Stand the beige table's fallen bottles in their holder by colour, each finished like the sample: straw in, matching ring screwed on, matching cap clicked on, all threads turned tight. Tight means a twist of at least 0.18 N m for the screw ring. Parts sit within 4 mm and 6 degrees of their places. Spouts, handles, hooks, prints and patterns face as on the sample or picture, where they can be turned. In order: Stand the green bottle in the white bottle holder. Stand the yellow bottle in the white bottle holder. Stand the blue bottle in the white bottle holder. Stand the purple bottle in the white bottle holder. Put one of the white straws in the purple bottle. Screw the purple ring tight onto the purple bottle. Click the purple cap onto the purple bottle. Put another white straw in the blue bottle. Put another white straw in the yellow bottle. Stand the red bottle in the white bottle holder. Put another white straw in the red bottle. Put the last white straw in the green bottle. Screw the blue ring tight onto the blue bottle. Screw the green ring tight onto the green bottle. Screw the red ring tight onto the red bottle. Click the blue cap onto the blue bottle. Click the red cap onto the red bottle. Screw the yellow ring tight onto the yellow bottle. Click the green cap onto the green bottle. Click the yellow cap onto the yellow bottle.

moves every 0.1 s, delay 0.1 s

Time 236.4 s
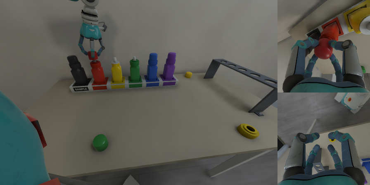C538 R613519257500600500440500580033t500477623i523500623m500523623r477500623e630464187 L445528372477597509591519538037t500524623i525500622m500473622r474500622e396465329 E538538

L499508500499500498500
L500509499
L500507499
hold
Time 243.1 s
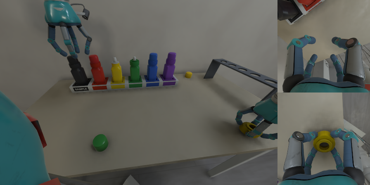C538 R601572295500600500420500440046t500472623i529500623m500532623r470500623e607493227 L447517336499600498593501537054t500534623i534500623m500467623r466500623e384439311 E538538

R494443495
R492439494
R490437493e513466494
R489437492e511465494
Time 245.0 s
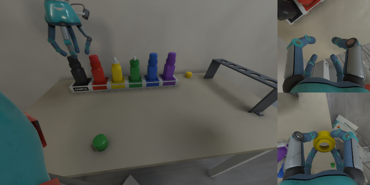C538 R594518290500600500420500441046t500472623i529500623m500532623r470500623e618465221 L447517336499600498593501537054t500534623i534500623m500467623r466500623e384439311 E538538

Ri477502491r523502491
Ri477502491r523502491 B500500502
Ri477502491r523502491 B500500506
Ri477502491r523502491 B500500514
Ri477502491r523502491 B501500523
R498498500i477502491r523502491 L498499498 B501501530
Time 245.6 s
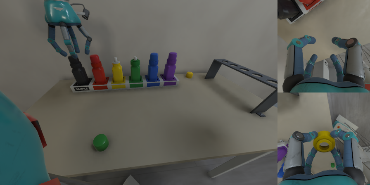C539 R594518290500600500420500441046t500472623i529500623m500532623r470500623e618465221 L447517336499600498593501537054t500534623i534500623m500467623r466500623e384439311 E538538

Ri477502491r523502491 L498499499 B501502536
Ri477502491r523502491 B501503543
R500499500i477502491r523502491 B502504548
R499499500i477502491r523502491 B502506554
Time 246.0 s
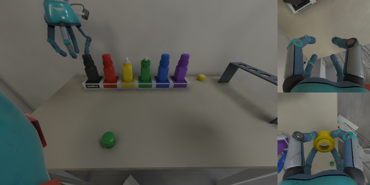C538 R594518290500600500420501441046t500472623i529500623m500532623r470500623e618465222 L447517336499600498593501537054t500534623i534500623m500467623r466500623e384439311 E538538

Ri477502491r523502491 B502507557
Ri477502491r523502491 L499499500 B502509561
Ri477502491r523502491 B502511564
R500499501i477502491r523502491 L500499500500499500500 B501513567
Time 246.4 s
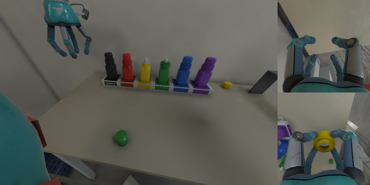C538 R594518290500600500420500441046t500472623i529500623m500532623r470500623e618465222 L447517336499600498593501537054t500534623i534500623m500467623r466500623e384438311 E538538

Ri477503491r523503491 L500499500 B501515569
Ri477503491r523503491 B501517572
Ri477503491r523503491 B501520574
Ri477503491r523503491 B501522573
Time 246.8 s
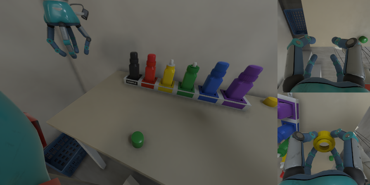C538 R594518290500600500420500441046t500472623i529500623m500532623r470500623e618465222 L446517336499600498593501538054t500534623i534500623m500467623r466500623e384438311 E538538

Ri477503491r523503491 B500525572
Ri477503491r523503491 B500528570
Ri477503491r523503491 B500531570
Ri477503491r523503491 L499499500 B500534566
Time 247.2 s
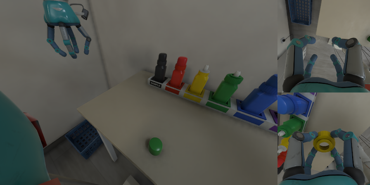C538 R594518290500600500420500441046t500472623i529500623m500532623r470500623e618465226 L446517336499600498593501538054t500534623i534500623m500467623r466500623e381438307 E538538

R500499500i477503491m500474489r523503491 B500536561
Ri477503491r523503491 B501539561
Ri477503491r523503491 L500499500 B502541563
Ri477503491r523503491 B504544561
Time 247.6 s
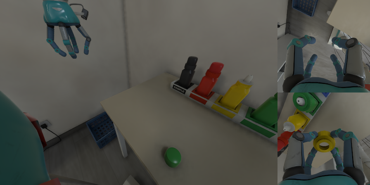C538 R594518290500600500420500441046t500472623i529500623m500531623r470500623e618465222 L446517336499600498593501538054t500534623i534500623m500467623r466500623e384438311 E538538

R500499500i477503491m500475490r523503491 B506546560
Ri477503491r523503491 B508548555
Ri477503491r523503491 L500499501 B509550540
Ri477503491m500474489r523503491 B508551531
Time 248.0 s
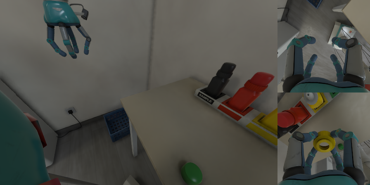C538 R594518290500600500420501441046t500472623i529500623m500531623r470500623e618465222 L446517336500600498593501538054t500534623i534500623m500467623r466500623e384438311 E538538

Ri477503491r523503491 B507552524
Ri477503491r523503491 L500499500 B506554516
R500499500i477504491m500475490r523503491 B506555510
Ri477504491r523504491 L501499500500501500500 B505556504
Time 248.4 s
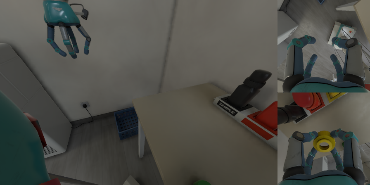C538 R594518290500600500420500441046t500472623i529500623m500531623r470500623e618465224 L447517336500600498593501538054t500534623i534500623m500467623r466500623e383438310 E538538

R500499499i477504491r523504491 B504557497
Ri477504491m500474489r523504491 L500498499 B503557494
Ri477504491r523504491
Ri477504491r523504491
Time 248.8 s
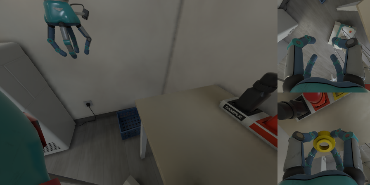C538 R594518290500600500420500441046t500472623i529500623m500531623r470500623e618465222 L447517336499600498593501537054t500534623i534500623m500467623r466500623e384439311 E538538

Ri477504491m500475490r523504491
Ri477504491r523504491
Ri477504491r523504491
Ri477504491m500474489r523504491
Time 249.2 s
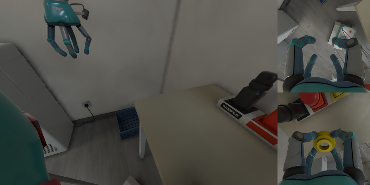C538 R594518290500600500420500441046t500472623i529500623m500531623r470500623e618465222 L447517336499600498593501537054t500534623i534500623m500467623r466500623e384438311 E538538

Ri477504491r523504491
Ri477504491r523504491
Ri477504491r523504491
Ri477504491r523504491
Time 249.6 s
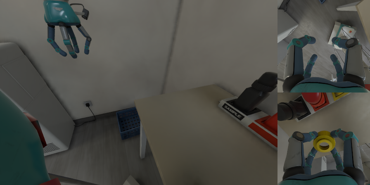C539 R594518290500600500420500441046t500472623i529500623m500531623r470500623e618465222 L447517336499600498593501537054t500534623i534500623m500467623r466500623e384438310 E538538

Ri477504491r523504491 B500500500 E496500
Ri477504491r523504491 E479500
Ri477504491r523504491 E451500
R501497496i477504491r523504491 L500498498 E418500
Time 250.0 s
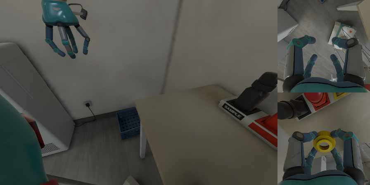C539 R592519292500600500421500438046t500472623i529500623m500531623r470500623e617465224 L444517335499600498592501539054t500534623i534500623m500467623r466500623e382439308 E537538

Ri477504491r523504491 E388500
Ri477504491r523504491 E364500
Ri477504491r523504491 L499499499 E350500
R498499499i477504491r523504491 L499499498 E347500
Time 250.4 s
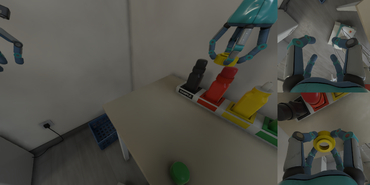C539 R551518328500600500461500408046t500472623i529500623m500531623r470500623e606465281 L400517294500600498562501579054t500534623i534500623m500467623r466500623e358439240 E507538

Ri477504491r523504491 L499499498 E354500
Rt500515495i477504491r523504491 E372500
R500498500i477504491r523504491 E398500
Ri477504491r523504491 E432500
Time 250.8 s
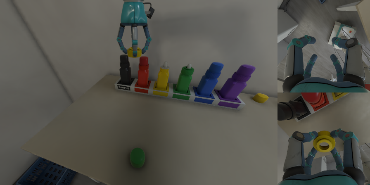C538 R484519338500600500521500402046t500472623i529500623m500531623r470500623e556465332 L381517223501600499505501600054t500534623i534500623m500467623r466500623e379439155 E472538

Rt500516494i477504491r523504491
Ri477504491r523504491
Ri477504491r523504491
Ri477504491r523504491
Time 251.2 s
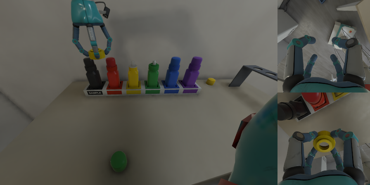C538 R465518333500600500538500407046t500472623i529500623m500531623r470500623e537465339 L384517202502600499487501599054t500534623i534500623m500467623r466500623e393439135 E462538

Ri477504491r523504491
Ri477504491r523504491
Ri477504491r523504491
R504499503500498500500t500523489i467504483m500464481r533504483
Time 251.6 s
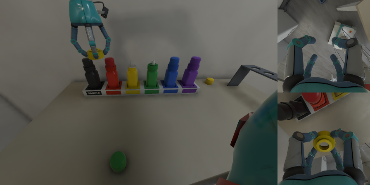C538 R465518333500600500538500408046t500472623i529500623m500531623r470500623e537465340 L384517201502600499487501599054t500534623i534500623m500467623r466500623e394439134 E462538

R511500509500495500500t500528486i462504478m500459475r538504478
R520502517500490500500t500528485i461504477m500459474r538504477
R530503526500485500500i461504477r538504477
R537505534500481500500i462504477r538504477
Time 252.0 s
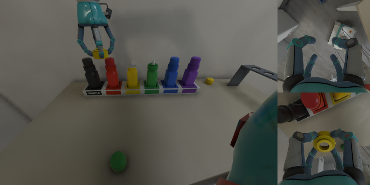C538 R469519337500600500545500411045t500473623i529500622m500531623r471500622e542466341 L384517201502600499487501599054t500534623i534500623m500467623r466500623e394439134 E462538

R541507539501478499500t500527486i462504477m500459475r538504477
R540510537501479499500i462504477r538504477
R536514532500481499500i462504477r538504477
R526516523500486500500i462504477r538504477
